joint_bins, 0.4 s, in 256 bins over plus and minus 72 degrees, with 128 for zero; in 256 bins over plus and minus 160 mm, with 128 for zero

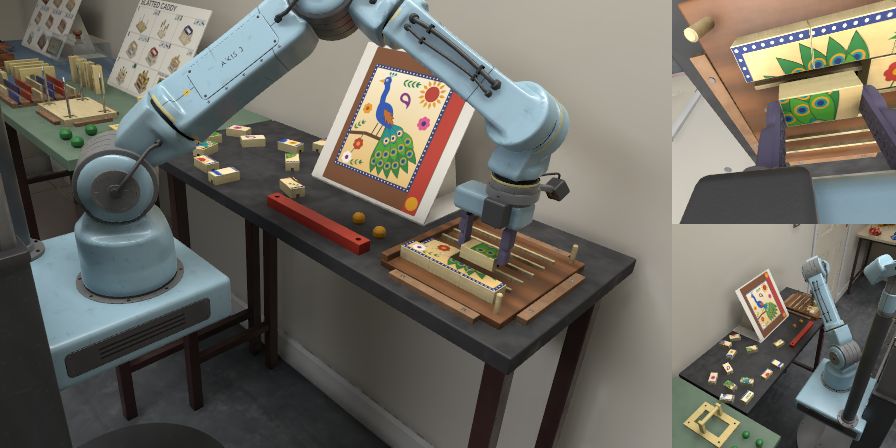R joints 27 46 -45 86 15 73 80, 406 -456 61, 1 0 -100, 0 100 0, 55. Torso joints 424. Base. Camera -249 -792 443, 63 64 -45, 73 -68 4

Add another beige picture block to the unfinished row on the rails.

128 129 128 129 129 127 128 159 128 128 128 128
